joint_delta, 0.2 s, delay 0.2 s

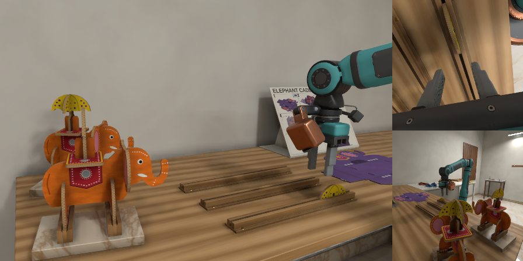R joints -4 -20 126 1 74 -73, 441 29 102, 0 1 -100, -97 23 0, 44. Camera 19 754 348, 77 -60 -20, -61 -79 2

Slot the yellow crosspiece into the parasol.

R546503559495441416500
